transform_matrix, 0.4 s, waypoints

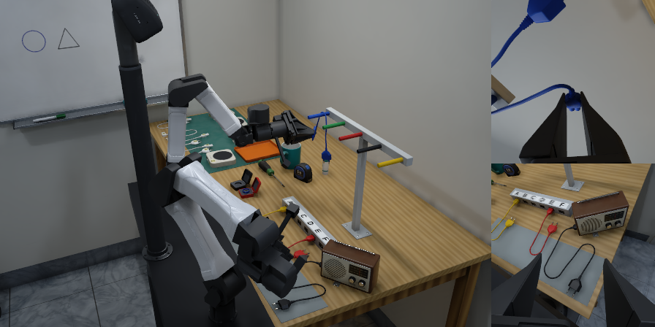R 246 -296 1005, 62 51 -60, 45 -85 -27, 75. L 544 209 1035, 100 -1 2, 2 55 -83, 18. Camera -144 -1137 1729, 28 84 -47, 94 -33 -3
right matrix: 0.648 0.449 0.616 0.246 0.105 -0.853 0.512 -0.296 0.754 -0.267 -0.600 1.005; gripper: 0.075
left matrix: 0.002 0.022 1.000 0.544 -0.833 0.553 -0.010 0.209 -0.553 -0.833 0.020 1.035; gripper: 0.018

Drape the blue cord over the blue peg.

right matrix: 0.648 0.449 0.615 0.246 0.105 -0.853 0.512 -0.296 0.754 -0.267 -0.600 1.005
left matrix: -0.145 -0.036 0.989 0.543 -0.988 -0.043 -0.146 0.198 0.048 -0.998 -0.029 1.008; gripper: 0.042
